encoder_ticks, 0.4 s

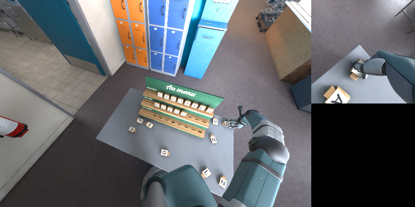R joints -27 75 51 53 63, 616 327 9, -48 35 -80, 65 -47 -60, 0, tips 56 56 112, 21 42 64, 5 42 112. Torso joints 710. Base. Head 70 58. Camera -37 238 828, 18 50 -84, 94 -34 0
1738,2905,2631,2655,2766,0,56,56,112,21,42,64,5,42,112,710,0,0,2048,2843,2703

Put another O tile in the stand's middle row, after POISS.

1739,2901,2632,2661,2765,0,52,62,112,21,42,64,5,44,113,710,0,0,2048,2842,2703
